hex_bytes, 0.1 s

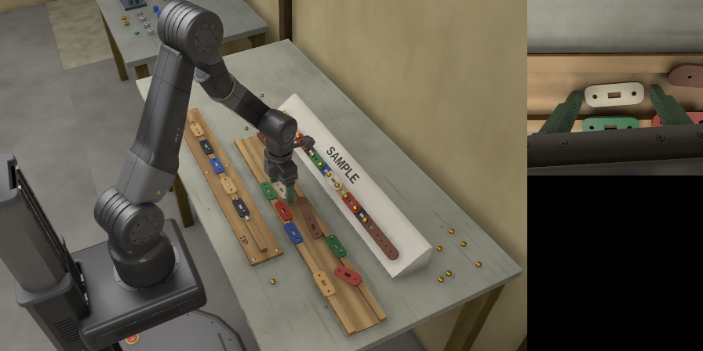R 1 1001 968, 0 100 0, 46 0 -89, 85. Base. Camera 1020, -4 70 71, 100 5 0

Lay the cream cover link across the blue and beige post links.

7FC7FB7FF800800800986800800800
